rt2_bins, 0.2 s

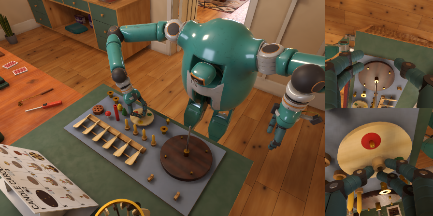R 372 -214 55, -7 45 -89, -98 15 15, 9, tips 0 -16 144, 12 17 146, -12 3 145. L 392 364 306, 0 0 -100, 99 17 0, 50, tips 0 34 145, 12 -33 147, -12 -33 147. Base. Camera 946 321 850, -59 -41 -69, -58 81 0

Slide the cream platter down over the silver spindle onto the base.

0 131 146 151 128 128 104 255 128 130 127 128 126 127 128 127 127 128 128 128 128 128 128 153 128 128 128 128 128 128 128 128 128 128 128 128
